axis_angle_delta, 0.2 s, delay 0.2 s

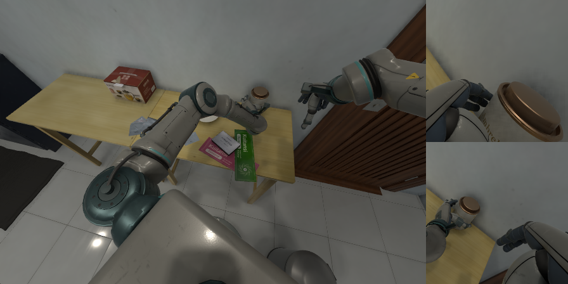R 564 0 1012, 0 0 -100, 94 34 0, 93, tips 15 -10 122, 24 103 119, 6 105 123, -9 32 78, -18 32 71. L 765 214 793, 93 -11 -34, -11 -99 0, 93, tips 15 17 118, 21 -111 115, 4 -112 119, -13 -112 115, -29 -108 94. Camera 107 40 1371, 44 31 -84, 58 -82 0

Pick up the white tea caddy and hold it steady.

right position: 0.0 0.0 0.0; rotation: 0.72 0.64 -0.27 0.1; thumb: 0.0 0.0 0.0; index: -0.1 0.0 0.0; middle: 0.0 0.0 0.0; ring: 0.0 0.0 -0.1; little: 0.1 0.0 0.1
left position: 1.6 -0.2 -0.1; rotation: 0.44 0.60 -0.67 0.1; thumb: 0.0 0.0 0.0; index: 0.0 0.0 0.0; middle: 0.0 0.0 0.0; ring: 0.0 -0.1 0.0; little: 0.0 0.0 0.0
